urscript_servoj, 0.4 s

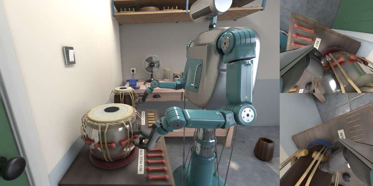R joints 1 15 0 98 29 -54 152, 508 -264 139, 90 40 -16, -11 -14 -98, 17, tips 15 24 124, 15 69 126, 7 44 64. L joints -1 16 11 99 42 -60 137, 491 312 157, 88 -45 -13, 9 -11 99, 11, tips 15 -28 124, 15 -65 125, 7 -43 67. Torso joints 426. Base. Camera 449 854 526, 1 -96 -27, -100 -1 -3
servoj([0.0182, 0.2536, -0.0054, 1.7033, 0.5148, -0.9373, 2.6468]) # right
rq_move(209) # right
set_thumb([0.015, 0.024, 0.124]) # right
set_index([0.015, 0.069, 0.126]) # right
set_middle([0.007, 0.044, 0.064]) # right
servoj([-0.0200, 0.2728, 0.1934, 1.7289, 0.7414, -1.0447, 2.3995]) # left
rq_move(226) # left
set_thumb([0.015, -0.028, 0.124]) # left
set_index([0.015, -0.065, 0.125]) # left
set_middle([0.007, -0.043, 0.067]) # left
set_torso([0.426])
set_base([0.000, 0.000, 0.0000])

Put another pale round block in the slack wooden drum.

servoj([-0.0732, 0.2267, -0.0006, 1.8025, 0.4291, -0.9311, 2.6681]) # right
rq_move(208) # right
set_index([0.015, 0.070, 0.126]) # right
set_middle([0.007, 0.044, 0.074]) # right
servoj([-0.1205, 0.2625, 0.1952, 1.8417, 0.7055, -1.0201, 2.4188]) # left
set_thumb([0.015, -0.028, 0.125]) # left
set_index([0.015, -0.066, 0.125]) # left
set_middle([0.006, -0.043, 0.073]) # left
